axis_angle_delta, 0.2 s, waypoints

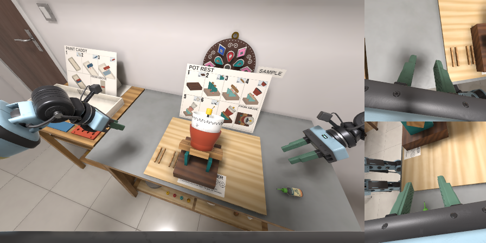R 419 -376 920, -3 73 -68, 95 -18 -24, 46. L 526 249 955, 43 -32 -85, -59 -81 1, 34. Base. Head 0 47. Camera 178 0 1345, 68 0 -73, 0 -100 0

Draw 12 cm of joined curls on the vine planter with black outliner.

right position: -2.7 -4.0 -2.1; rotation: 0.12 -0.98 0.13 3.8
left position: 0.0 0.0 0.0
base: 0.0 0.0 0.0
